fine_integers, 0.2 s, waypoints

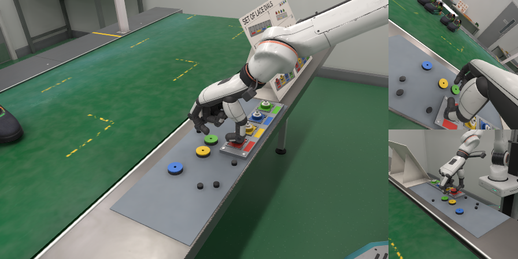R 638 260 41, 3 0 -100, 99 17 3, 28, tips 23 32 154, 23 101 157, 9 62 104, -14 57 93, -31 56 84. Camera 183 839 551, 57 -61 -55, -76 -65 -6
63836,26048,4147,20166,23831,274,2827,2291,3196,15440,2316,10147,15658,924,6160,10446,-1407,5707,9311,-3054,5576,8398

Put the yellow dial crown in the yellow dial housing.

65847,28932,2728,20159,23815,368,2826,2284,3229,15440,2300,10152,15651,925,6161,10514,-1407,5706,9398,-3018,5584,8423
